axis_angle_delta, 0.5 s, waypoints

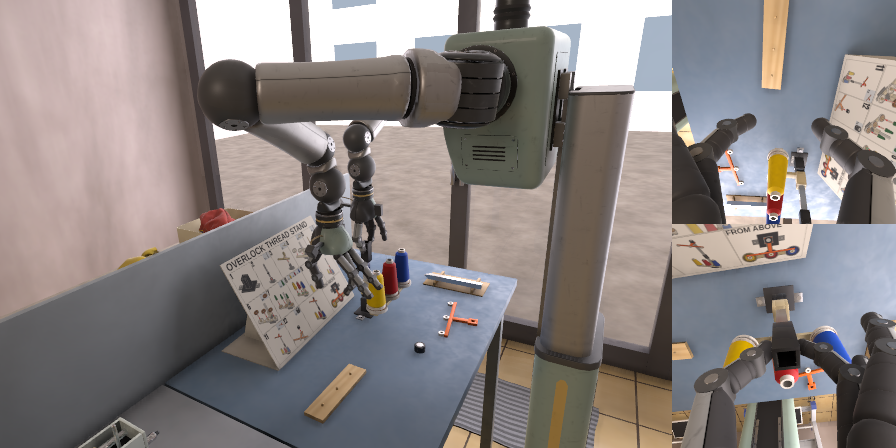R 433 -97 221, 1 -6 -100, -2 -100 6, 17, tips 0 -17 144, 23 78 145, 0 18 146, -23 77 145. L 357 201 246, 0 0 -100, 100 1 0, 54, tips 0 37 145, 23 -102 129, 0 -35 147, -23 -103 129. Base. Camera -131 943 701, 51 -80 -33, -85 -52 -5

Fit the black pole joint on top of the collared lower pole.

right position: 0.0 0.0 -1.3; gripper: 0.3; thumb: 0.0 2.4 -1.2; index: 0.0 0.0 0.0; middle: 0.0 -3.7 -2.1; ring: 0.0 0.0 0.0
left position: 0.0 0.0 0.0; rotation: 0.87 -0.49 -0.04 0.1; gripper: 5.4; thumb: 0.0 0.0 0.0; index: 0.0 0.0 0.0; middle: 0.0 0.0 0.0; ring: 0.0 -0.1 0.0
base: 0.0 0.0 0.0
